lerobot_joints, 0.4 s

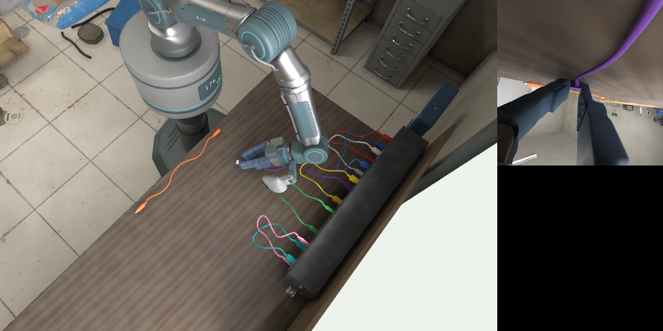R joints 12 65 86 145 -82 -10, 438 -229 22, -74 -43 -52, 42 -90 14, 18. Torso joints 257. Base. Camera 658 -609 1067, -18 34 -92, 87 50 1
{"j1.pos": 11.8, "j2.pos": 64.7, "j3.pos": 86.1, "j4.pos": 145.0, "j5.pos": -81.6, "j6.pos": -9.9, "grip.pos": 20, "t1.pos": 257.4, "forward.pos": 0.0, "left.pos": 0.0, "turn_left.pos": 0.0}

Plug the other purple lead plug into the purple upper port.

{"j1.pos": 10.2, "j2.pos": 56.6, "j3.pos": 89.8, "j4.pos": 142.9, "j5.pos": -83.8, "j6.pos": -13.7, "grip.pos": 0, "t1.pos": 257.6, "forward.pos": 0.2, "left.pos": -0.1, "turn_left.pos": 0.0}
